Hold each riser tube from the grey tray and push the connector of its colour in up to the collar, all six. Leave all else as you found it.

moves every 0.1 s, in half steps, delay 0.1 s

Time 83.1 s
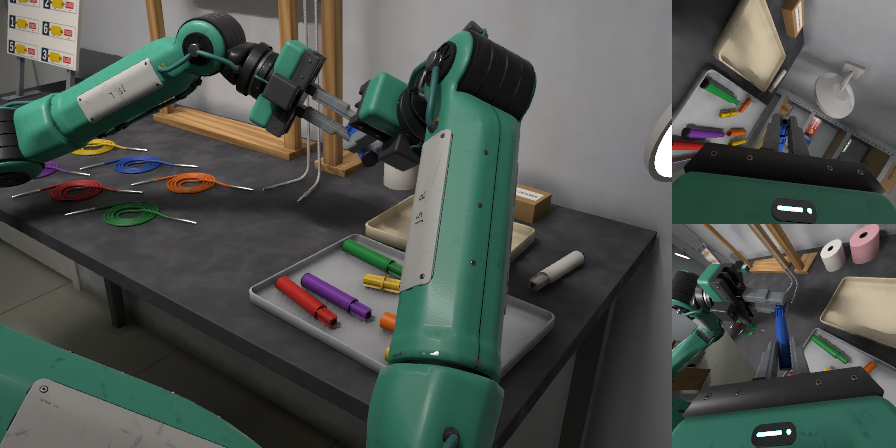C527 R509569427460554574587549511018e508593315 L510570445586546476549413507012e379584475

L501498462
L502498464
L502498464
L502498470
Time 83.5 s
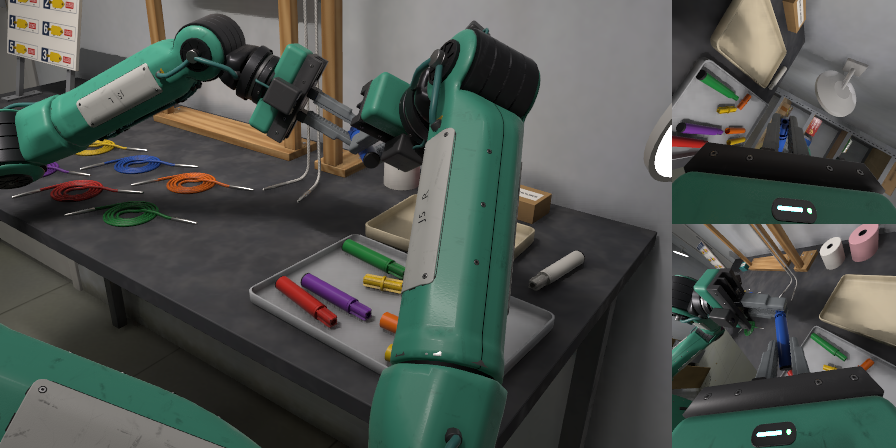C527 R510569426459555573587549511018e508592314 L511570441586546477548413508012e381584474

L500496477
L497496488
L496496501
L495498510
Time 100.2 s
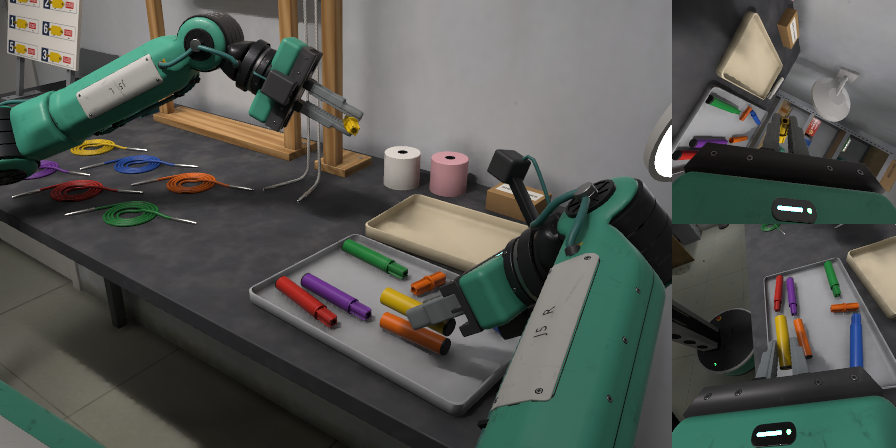C527 R521595385442564550570509571018e504577280 L509570454586545476547412505012e377584477

R478454559493528519500
R478456561491528517500
R478454561491528517500
R476454561492530517500
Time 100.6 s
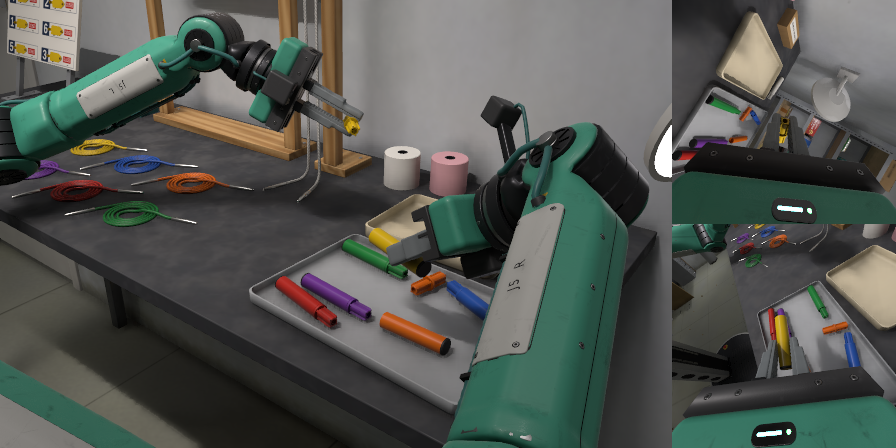C527 R517586398445561557581523554018e506578286 L509570454586545476547412505012e377584477

R478456561492530517500
R478456561491528517500
R479456563491528517500 L498498499
R479460563492528515500 L498498492
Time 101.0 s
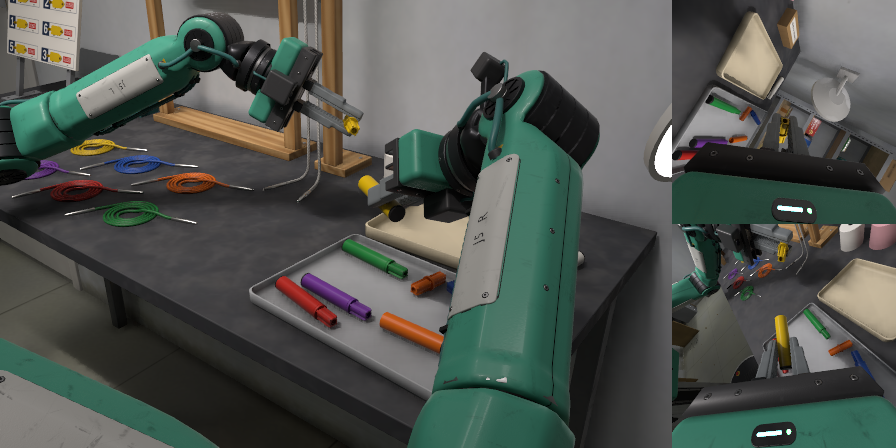C527 R513577411450558564587537534018e509579294 L509570454586545476547412505012e377584477

R479464563492528515500 L498498486
R482472559492526515500 L499498484
R487482554495520512500 L498498486
R491490534497510505500 L498496492
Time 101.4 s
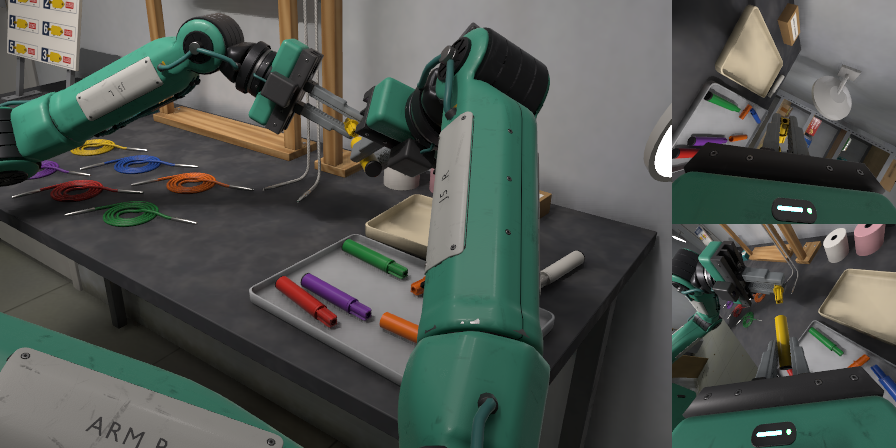C527 R510570425457557570587548514018e512579304 L509571451586545476547412505012e377584477

hold
R498496499500502500500 L498496499
hold
L498498499
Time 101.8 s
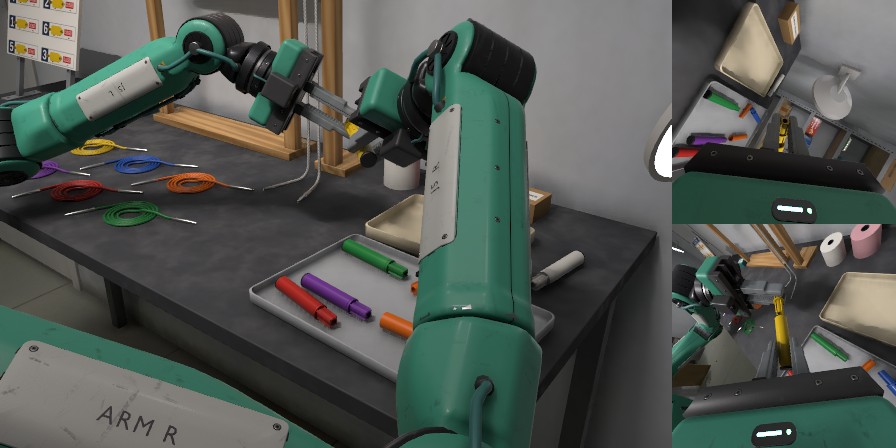C527 R509570427459557571586549510018e512579308 L509570450586545476547412505012e378584476

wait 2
L497496497501500502500
L498496492499502504500
L499496488
L500498487501500502500
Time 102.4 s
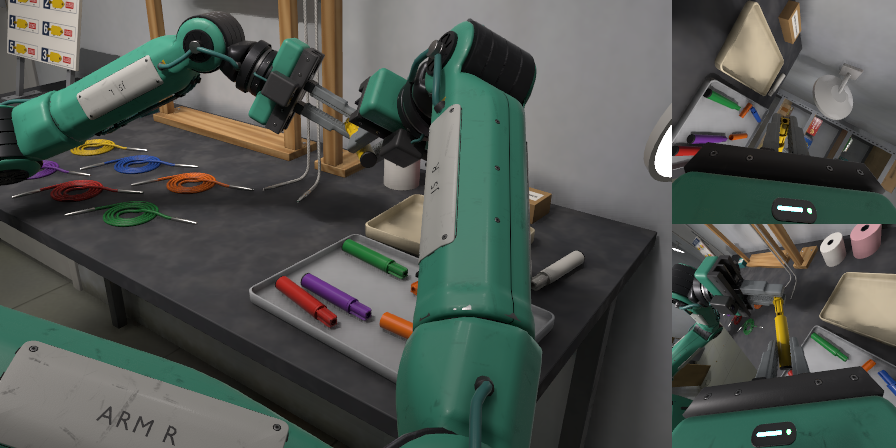C527 R509570427459557571586549510018e512579308 L509570450585546476548413505012e378583476

L500498485
L498498486
L497498490
R496498501
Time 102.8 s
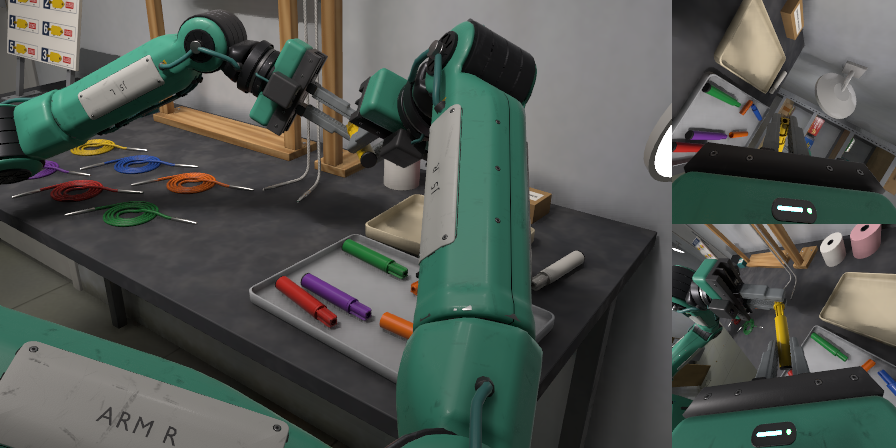C527 R509570427459557571586549510018e512579308 L510570447585547476549413505012e379583476

hold
hold
L498498486
L500498473
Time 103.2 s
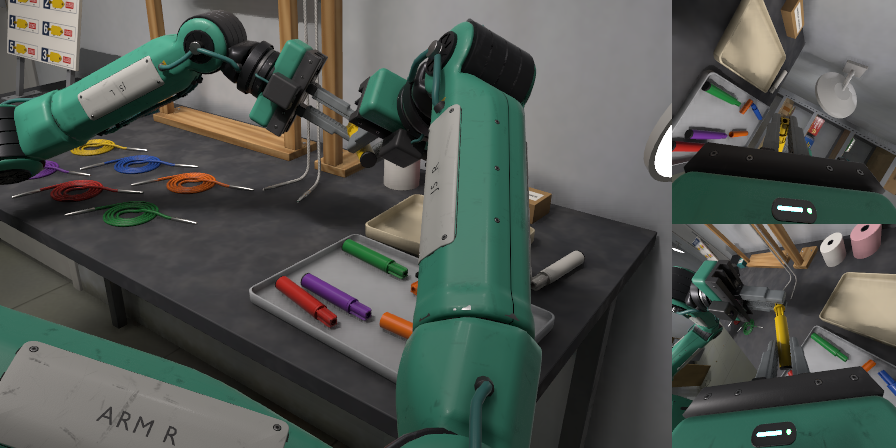C527 R509570428459557571586549510018e512579308 L510570446585547476549413505012e380583475

L501498466
L502498464
L501498462
L501498462
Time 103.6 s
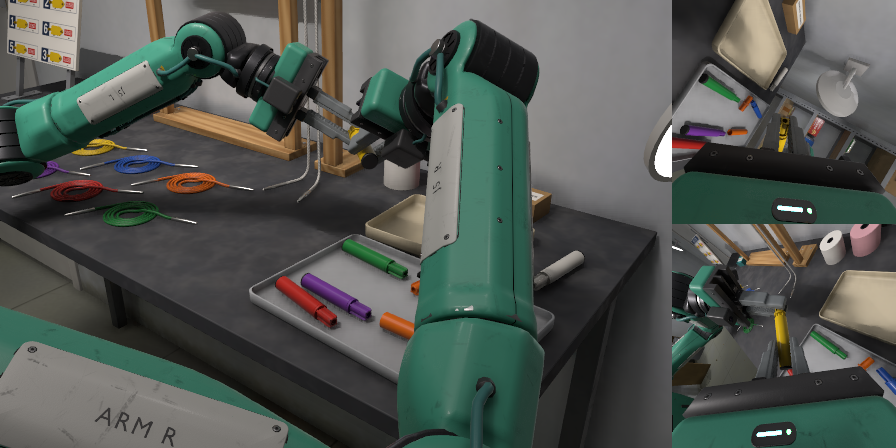C527 R509570426458558570586549511018e512579307 L510570442585547477549413505012e381583474

L500498471
hold
L499498488
R495498512 L498498499
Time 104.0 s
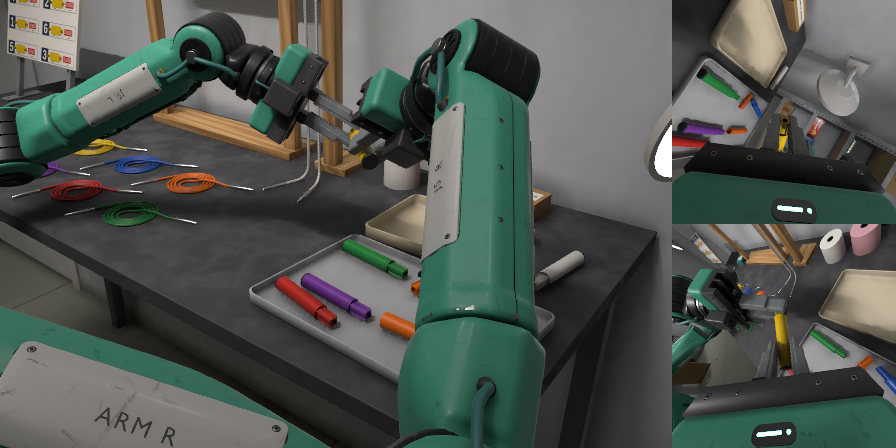C527 R509570426458558570586549511018e512579307 L511570440585547478549413505012e381583474

L497496509
L496496514
L495496512
hold
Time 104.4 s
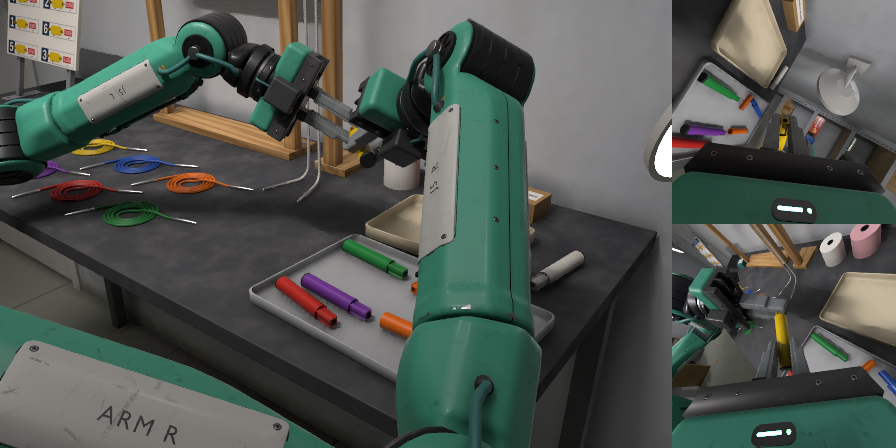C527 R509570428459557571587549510018e512579308 L510570442585547476549413504012e381583474

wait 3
L496498501
L496498495500500500522
hold
hold
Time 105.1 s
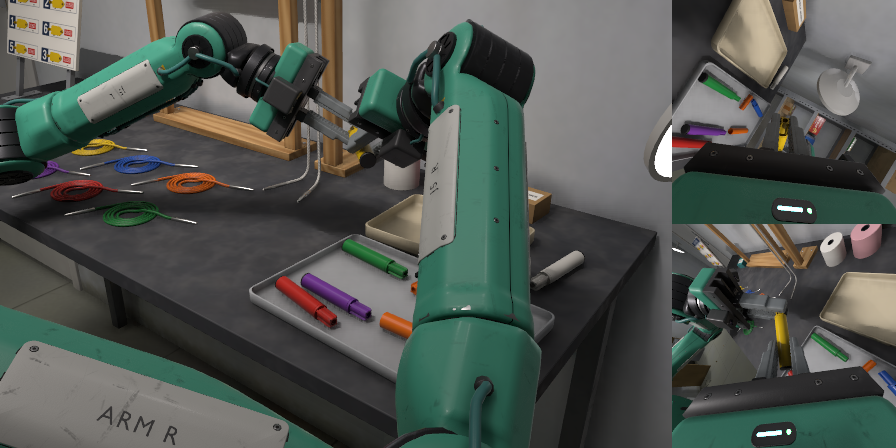C527 R509570428459557571586549510018e512579308 L510570442585547476550413504024e381583474

L498498499
R498498494 L492494502
R502500464499502498500 L469484524499498498500e481508512
R509504433498506494500 L450472548
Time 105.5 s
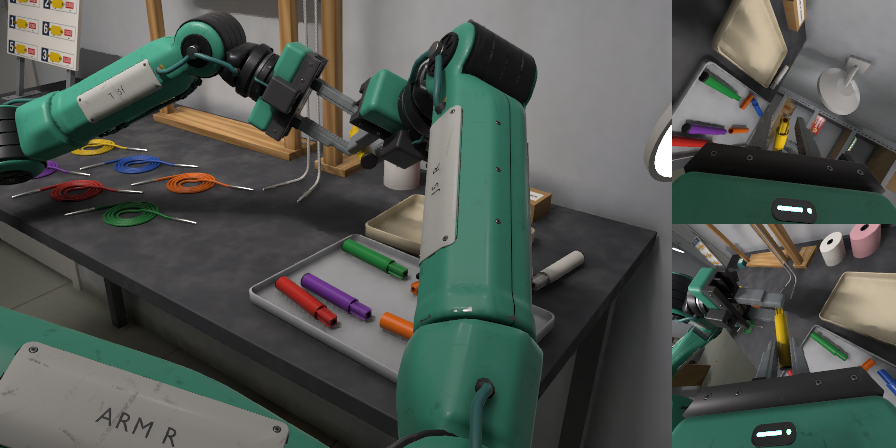C527 R509570426459557571586549510018e512579307 L509570442585547476549413505034e381582475

R515514423497518488500 L454478564
R518524428494528485500 L474488562500498500500
R523532435492532481500 L491500540
R524536441492532481500
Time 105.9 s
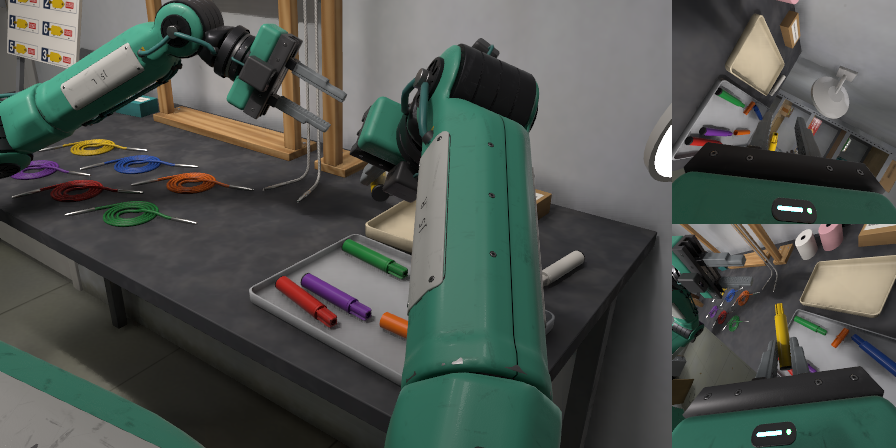C527 R513574411476563574591541495018e509572287 L502567455585547477549413506034e373583480

R525540443492532481500
R527540442492532479500
R526538440492534479500 L496496501
R524538441492534481500
